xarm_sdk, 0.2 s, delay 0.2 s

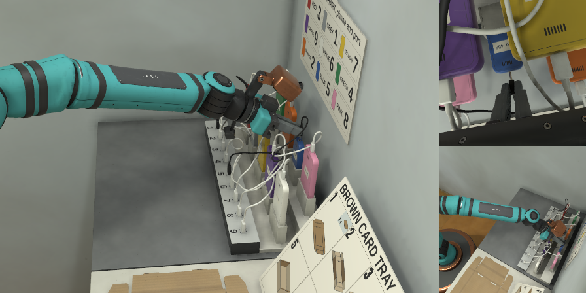R 919 -160 191, 74 -51 -45, 57 82 0, 8. Base. Camera -72 -940 976, 57 60 -56, 74 -67 3
arm.set_servo_cartesian([919.0, -159.9, 191.5, 179.9, 63.4, 145.3])
arm.set_gripper_position(62)
base.move(0.0, 0.0, 0.0)

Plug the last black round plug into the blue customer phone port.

arm.set_servo_cartesian([919.4, -160.4, 180.0, 179.9, 63.3, 145.3])
arm.set_gripper_position(0)
